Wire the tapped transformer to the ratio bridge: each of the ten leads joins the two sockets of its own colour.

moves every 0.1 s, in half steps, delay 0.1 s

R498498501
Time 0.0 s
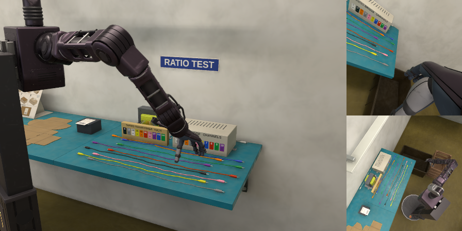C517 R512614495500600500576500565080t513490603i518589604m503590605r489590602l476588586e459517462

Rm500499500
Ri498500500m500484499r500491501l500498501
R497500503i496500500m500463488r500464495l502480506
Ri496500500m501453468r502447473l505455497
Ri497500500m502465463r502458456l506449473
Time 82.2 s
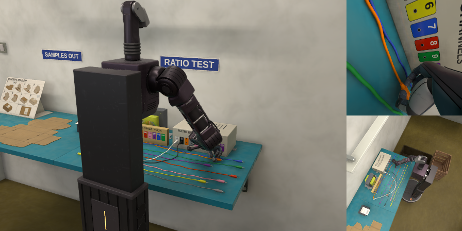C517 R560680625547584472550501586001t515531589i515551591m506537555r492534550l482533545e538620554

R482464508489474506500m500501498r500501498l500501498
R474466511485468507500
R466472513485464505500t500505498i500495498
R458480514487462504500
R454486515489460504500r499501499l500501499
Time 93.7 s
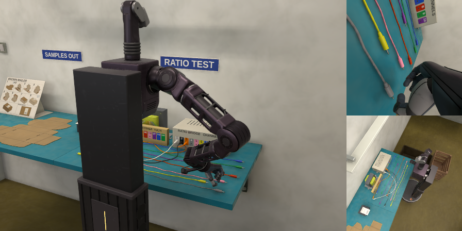C517 R549672548549584475545500589009t515524590i515555592m505536562r492534556l482533550e550595494

hold
R499514503e488512495
R499530503e475522489
R498540501500502500500e466530486
R498538501e465528488
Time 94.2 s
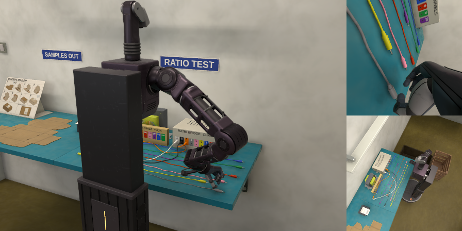C517 R549676549549584475545500589009t515524590i515555592m505536562r492534556l482533550e547598492

R499534503e473522494
R501528502
R501516502
hold
Rt500500501
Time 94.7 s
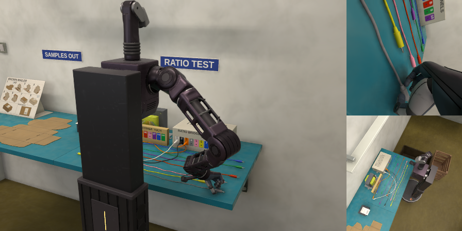C517 R549681549549584475546500589009t514524590i515554591m505536562r492534556l482533550e543602492

Ri500501501
hold
Rt500504501i500496501
hold
Rt500504500i500495500
Ri501495500
R497506499i501495500
Rt501497500i501495500
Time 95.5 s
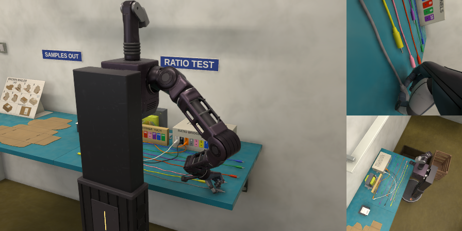C517 R550681549549584476545499589004t514528591i515552592m506536562r492534556l482533550e543602492

Ri501495500
Rt500497500
Ri501495500
Rt500502499i500497499
Rt501508497i501493496m500500498r500500498l501500499
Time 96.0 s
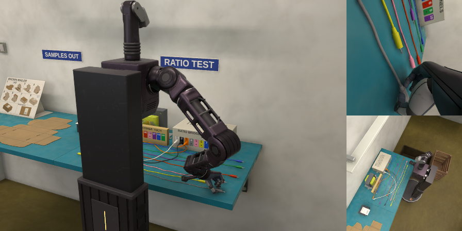C517 R550681549549584476546499589006t514525590i515551592m506536562r492534556l482533550e543602492

Rt501512495i502489494m500500497l501500498
Rt501510495i502489494r500500497
Rt501509496m500500497l500500498
R497502497i502489495r500500498l500500498
Rt501509496m500500497r500500498
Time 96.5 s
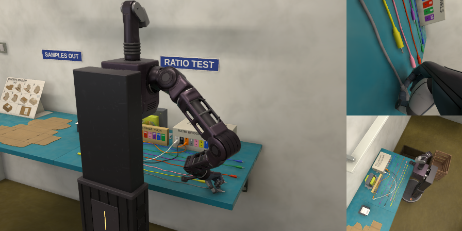C517 R550681549549584476546500589001t515529589i515549591m506537559r492534553l482533547e543602492

R497500497t501510496r500500498l501501498
R497498497
R496490499498498501500t501510495i502488494m500500497r500500498l500500498
R492478502498496501500
R483466514494488502500t501507497i500492496r500500498l500500498
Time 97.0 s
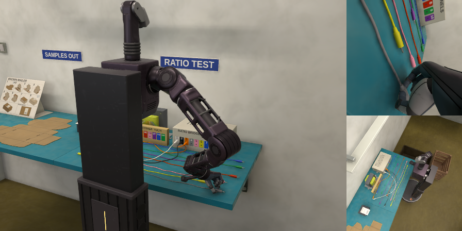C517 R549680549548584475545500589000t515529590i519548592m506537555r492534550l482534544e543600491

R471458526489476504500t501503499i496496498m500501498l500501499
R462460546487468504500t502503499r499501499
R460472564485464505500i499495497
R465484579487462504500t502505498r500501499l500501500
R465492587488460502500
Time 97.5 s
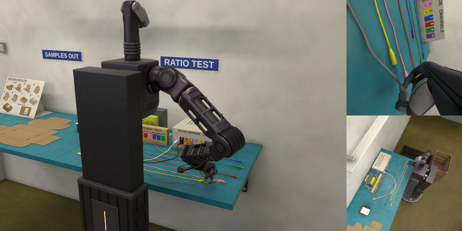C517 R542672558551583478524510597002t515528590i516548592m506538552r491535548l482534543e546601496

R466496591490460501500
R466498591492460501500
R467496593494460502500t501506497r499501499
R465496593496458501500t501505498i501496498
R465496593500458500500t501506497i501495497
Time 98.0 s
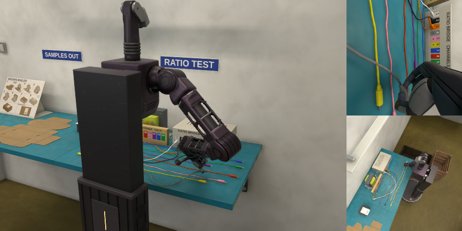C517 R534671580556583490491518598002t515528590i515548592m506538552r491535547l482535543e546611509

R466496591503460501500t501508496i501494496
R466496591505460503500t501509496i502492496e512514561
R468496588508460504500t501510495i502491495e513508561
R468496588510460505500t501511494i502490494e513504559
R469496586513462506500e512500555
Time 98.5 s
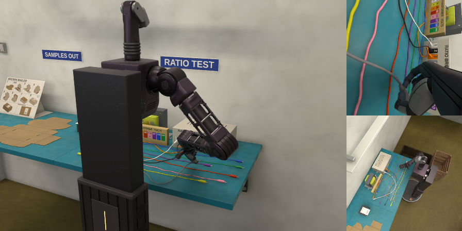C517 R526670603555583512458514590002t515529590i517548592m506538552r491536547l482535543e548614524

R473496585513462508500t502512495i500488493e514496556
R477496583514462510500
R480498582514462512500
R486500580515464514500
R492502580516464516500
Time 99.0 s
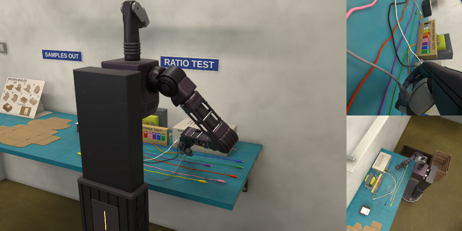C517 R520670624540584537431501573001t515529590i515548592m506538552r491536547l482535543e551612538

R498504578514466518500
R504506577515466520500
R508506575513468521500
R512504570512472517500
R513502559506476511500
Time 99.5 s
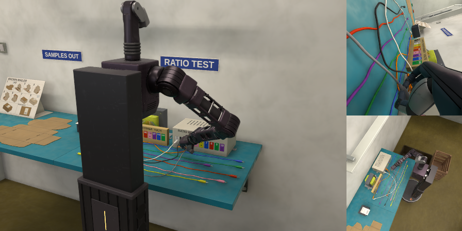C517 R519671643514583555415481550001t516529590i515548592m506538552r491536547l482535543e557600562

R509500539502484506500t501510495i502490495
Rt500506497i501494497r500501500
Rt500505497i501495497
hold
hold
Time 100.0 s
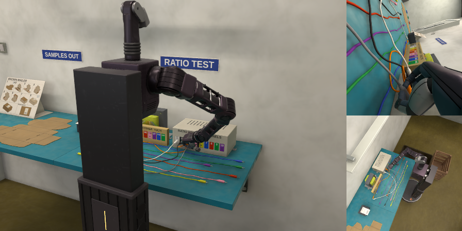C517 R521671650506582557412477542002t515529590i515548592m506538552r491536547l482535543e556594572

hold
hold
R495500497
hold
hold
hold
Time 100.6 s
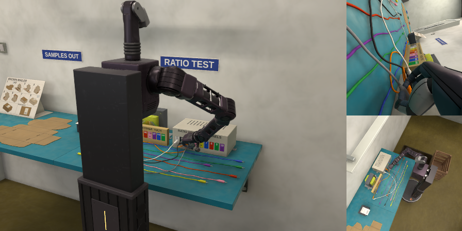C517 R521671649506582557412477542002t515528590i515548592m506538552r491536547l482535543e556594571

R499502504499498498500
R501506510
R501508515500498500500
R502508514500498500500
R502504514
R504500511
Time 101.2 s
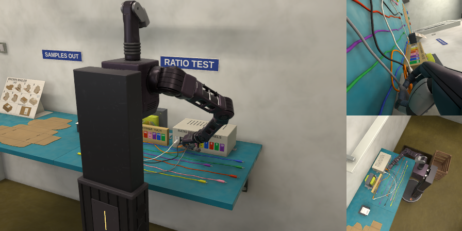C517 R521673652505582557411478540002t515528590i515548592m506538552r491536547l482535543e553593576

R501498510
R501498508t500506498i501494497
Rt500508497i501493496
Rt500509496i501492495
Rt501510495i502491495
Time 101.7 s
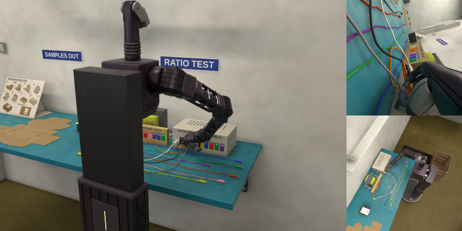C517 R522673653505582557411478540002t515528590i515547592m506538552r491536547l482535543e552593577

Rt501512495i502490494
Rt501513494i502489493
R492502496
R490500489
R488496481
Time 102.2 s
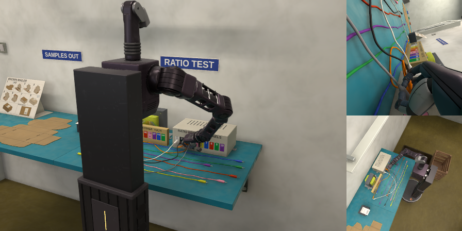C517 R522673653505582557411478540001t515529590i518547592m506538552r491536547l482535543e553593576

R489490474500502500500
R491488478t502510495i499490494
R496490489t502507497i499493496
Rt501505498i497495497
Rt502505498
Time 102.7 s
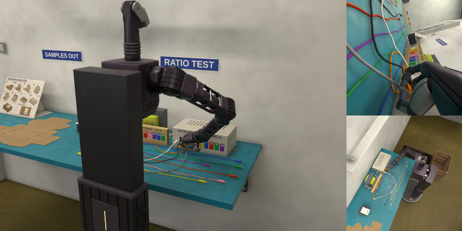C517 R521671649506582557412478541001t513529590i519547592m506538552r491536547l482535543e556594572

hold
hold
hold
hold
R500498500
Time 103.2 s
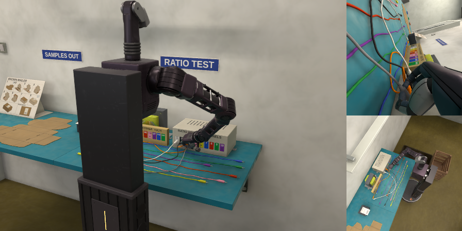C517 R521671649506582557412478541002t514528590i515548592m506538552r491536547l482535543e556593572

hold
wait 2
R499504504
R499510511502498499500
R501512516500496500500t499506498
R503512516500496500500
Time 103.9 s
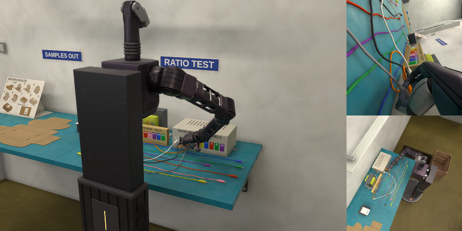C517 R521672650505582557411477541002t514528590i515548592m506538552r491536547l482535543e555594573

R502506514
R501502510t502506498
R502500508499500498500
R501500510t502507497i501493496
Rt502509496i502492495
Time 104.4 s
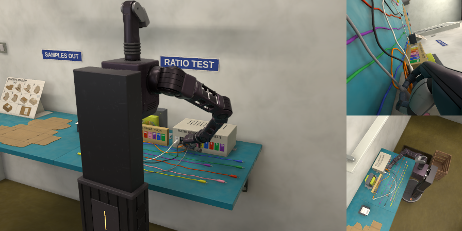C517 R522674653504582557411478539002t514528590i515548592m506538552r491536547l482535543e552593577

Rt502510496i502491495
Rt502511495i502490494
Rt502512494i502489493
Rt502513494
R496498501
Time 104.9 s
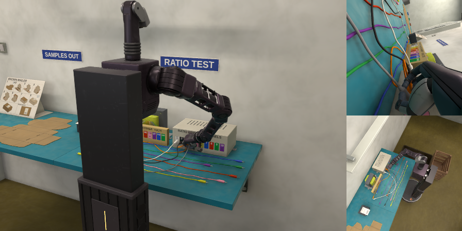C517 R523674654504582557411478539002t514528590i515547592m506538552r491536547l482535543e552593578

R496492501
R496488499
R497484499
R500488500t501511495i502490494
R501492504t500508497i501493496
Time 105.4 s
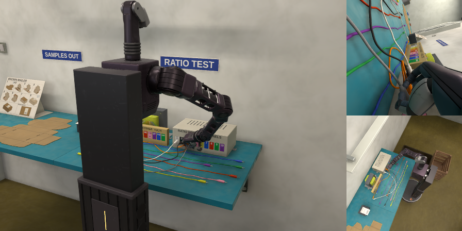C517 R522672654504582557411478539002t515528591i515547592m506538552r491536547l482535543e553592577

R501496504t499507497
Rt500509496
Rt500510495i502491495
R501500502t500511494i502490494
Rt500512493i502489493
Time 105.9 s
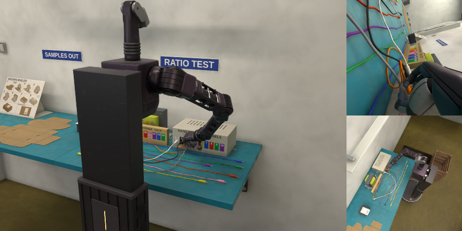C517 R522671654505582557411478539002t515528591i516547592m506538552r491536547l482535543e553591578

Rt500514493i502488492
Rt500516491i502486490m500500501
R499498504t502523485i503480484
R502498508t503526481i504477480
R503498510t504527481
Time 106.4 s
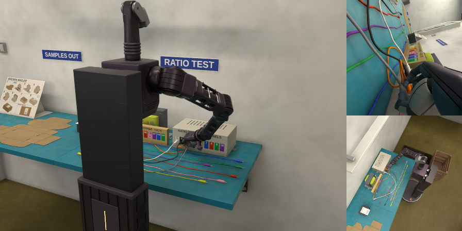C517 R523671654505582557411478539002t515528591i516547592m506538553r491536547l482535543e553591578

R505500509
R506500511t503526480m500500499
R506500513
R509500514
R509500516
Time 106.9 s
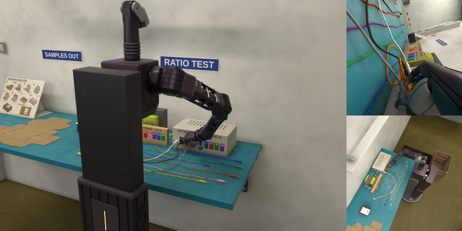C517 R524671656504582557411478539001t516529591i516548592m506538553r491536547l482535543e551591580

R509500516
R510502518
R509502520
R507502523
hold
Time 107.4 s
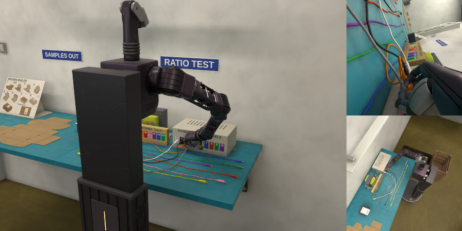C517 R524671656504581558410478538001t516530590i516548592m506538552r491536547l482535543e551592580

R509502522
R511502522
R512502519
R510502518
R507500515
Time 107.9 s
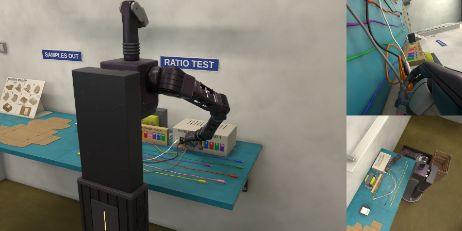C517 R524671656504581558410477538000t516530590i516548592m506538552r491536547l482535543e550592581

hold
hold
hold
Rt501514492i502486491
Rt500500499i500499500
Rt500498500i500502500
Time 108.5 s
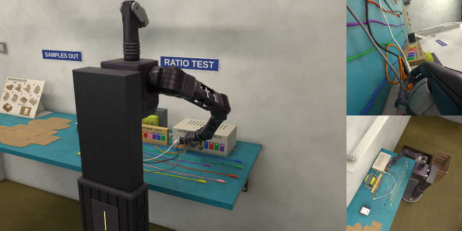C517 R524671657504581558410478538001t517529590i516548592m506538552r491536547l482535542e551592580

R507502515t499496500i499504500
Rt499494501i499508500m500499502r500500501l500499501
Rt498494500i498508499m500499506r500498505l500498505
Rt499498500m500498506r500499503
Rt499501500i499504500m500500505r500498505l498499509
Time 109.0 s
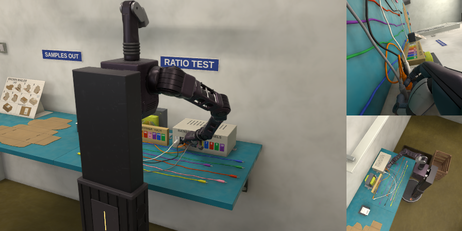C517 R524671657505580559410478538011t515522591i515556592m506536556r492535550l484533544e551592580

R501494508i500499500m500501504r500499504
R496480499m500501503r501499504l497501507
R493462485492504502500l497501506
R498446469492510502500i500499500m500500501l497501505
R507446449489520504500i500499500l498500502
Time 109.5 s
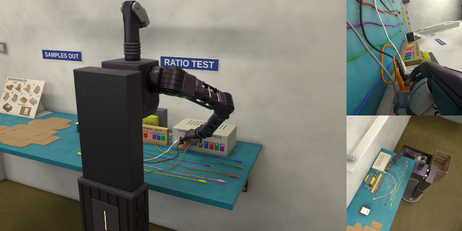C517 R524665655506582557412478542010t515524591i514556591m506537562r493534555l481533554e557588575

R515456436486528502500l500500499
R519472429484534503500r499500500l502500498
R522480426486538502500l502500498
R524486425490538501500l501500498
R526490424493540498500l501500498
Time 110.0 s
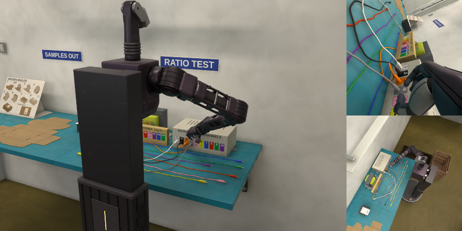C517 R530658637519588544427482566009t515524591i514555591m506537562r492534555l481533552e564594550

R526496424494540496500
R524498425494542496500
R525498427497542497500
R525498427497542497500
R525500427495540497500
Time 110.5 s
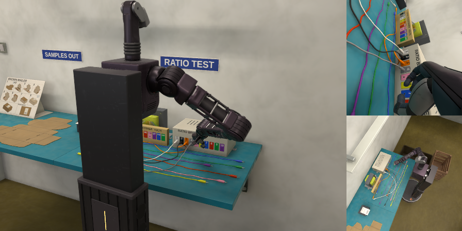C517 R536657620532589533451486586009t515524591i514555591m506537562r492534555l482533550e561601531

R525500427494540496500
R525500427495540497500
R523500427495540497500
R523502427493540498500
R525502427493542498500
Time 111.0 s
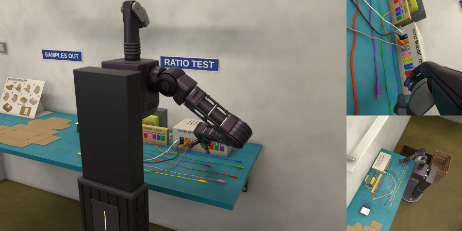C517 R544657600543589514485491599009t515524591i514555591m506537562r492534555l482533550e557601514

R527502426493542498500
R525506429493540498500
R525516429492540496500
R525528429494540494500
R522542432493538492500
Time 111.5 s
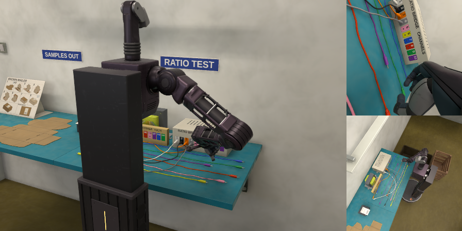C517 R550660582546589494519496598009t515524591i514555591m506537562r492534555l482533550e555598505

R519554437490536489500e475522487
R517554448490530489500
R514546464492522490500
R508530479496514493500
R503514491
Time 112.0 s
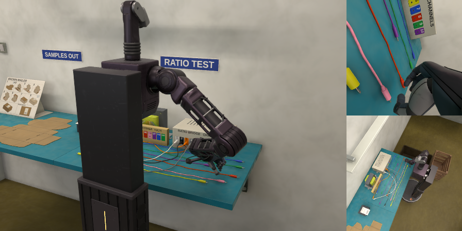C517 R555671570550584479540499592009t515524591i514555591m506537562r492534555l482533550e550603503

hold
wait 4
R499500503
R499500504
hold
hold
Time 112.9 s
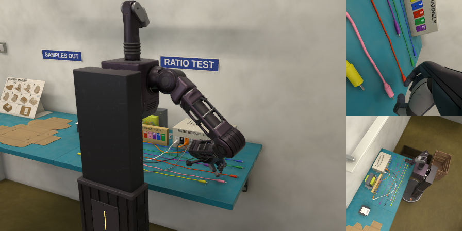C517 R555672569550584478541500591009t515524591i514555591m506537562r492534555l482533550e549604503

R498500501
hold
R498508501
R498522501
R498534501
R498538501
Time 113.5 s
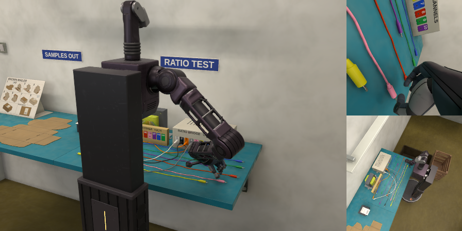C517 R555675569550584478541500591009t515524591i514555591m506537562r492534555l482533550e548606503

R498536501
R498532501
R499522503
hold
R500506500
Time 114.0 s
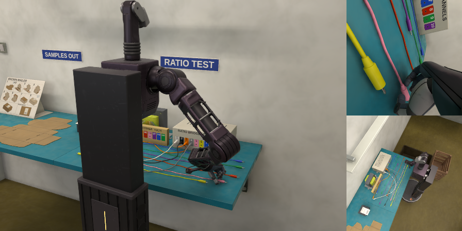C517 R555681569550584478541499591009t514524590i515555591m506537562r492534555l482533550e545609504

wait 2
Rt501505501i501496501
hold
Rt501504500i501495500
Ri501495500
R497506499t501502500
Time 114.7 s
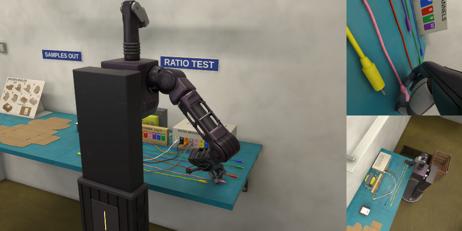C517 R555681570550584478541499591005t514527591i515553591m506537562r492534555l482533550e545609504

Rt500497500i500495500
hold
Ri500495500
Ri501495500
Rt501502499i501498499
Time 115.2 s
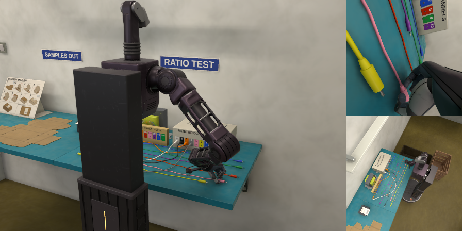C517 R555681570550584478541499591006t514525590i515551592m506537562r492534555l482533550e545609504

Rt501507497i501493496m500500499r500500498l500500498
Rt501511495i502489494m500500497
Rt501510496i502489495r500500497l501500498
Rm500500497l501500498
Rm500500497r500500498
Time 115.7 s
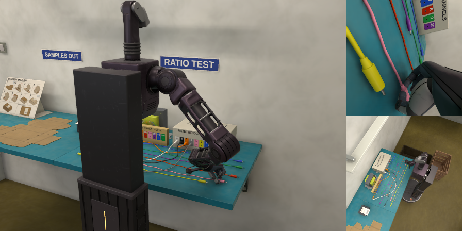C517 R555681570550584478541499591002t515528589i515549590m506537559r492534553l482533548e545609504

R497502497t501510496r500500498l500500498
R497500497i502489495m500500497r500500498l500500498
R497498497r500500498
R497492499498498501500i502488494m500500498r500500498l500500498
R494482502496496501500
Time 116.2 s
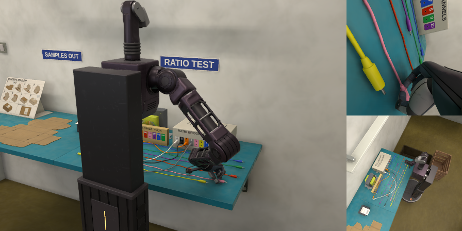C517 R555681569550584478541500591001t514529590i517549591m506537555r492533549l482533545e545608504

R488468508494488502500t501507497i500492496m500501498r500501498l500501498
R478458516489478504500t502504499i496496498
R469460529487470504500
R464470543485464505500r499501499l500501499
R463482556487464504500
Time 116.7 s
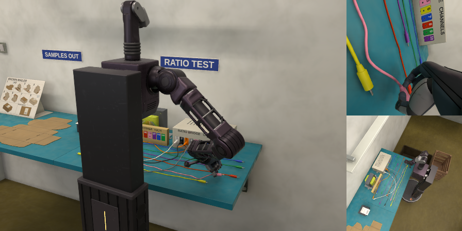C517 R550673574552583480523509597002t514528590i515548592m506538553r492534547l482534543e550605506

R462490565486462502500
R463494569490462501500e509518548
R463496569492462501500e508516550
R463496567494462500500
R461496567496460501500
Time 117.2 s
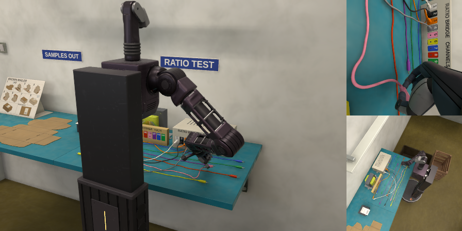C517 R541671590556582490492517598002t515528590i515548592m506538553r491535547l482535543e551610517

R463496567500462500500t502506497i501495497r500501500
R465496568503462501500
R465496566505462503500i501494496
R467496566508462504500t501508496i501493495
R467496566510462505500t501509495i502492495
